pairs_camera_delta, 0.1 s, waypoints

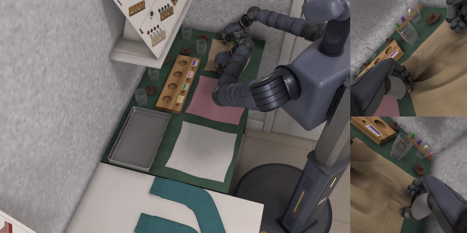R 293 -395 2010, 5 61 79, -95 -21 22, 37, tips 15 18 125, 21 70 126, 4 71 126, -13 69 122, -28 72 109. L 241 -243 1894, 4 61 79, 90 31 -29, 0, tips 18 -39 122, 21 -56 124, 4 -48 126, -13 -47 122, -28 -49 109. Base. Camera 1372, -5 -61 -79

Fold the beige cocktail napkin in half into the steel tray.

R: position x=+1 y=+2 z=+3 rotation rx=-0.2 ry=+0.0 rz=-0.1 grip=-7 thumb thumb_x=+0 thumb_y=+1 thumb_z=+0 index index_x=+0 index_y=-8 index_z=+0 middle middle_x=+0 middle_y=-7 middle_z=+0 ring ring_x=+0 ring_y=-7 ring_z=+0 little little_x=+0 little_y=-7 little_z=+0 | L: position x=+0 y=+2 z=+2 rotation rx=+0.2 ry=-0.4 rz=+0.2 thumb thumb_x=-2 thumb_y=-3 thumb_z=+0 index index_x=+0 index_y=+1 index_z=+0 middle middle_x=+0 middle_y=+3 middle_z=-2 ring ring_x=+0 ring_y=+0 ring_z=+0 little little_x=+1 little_y=-1 little_z=+0 | base forward=+0 left=+0 turn_left=+0.0
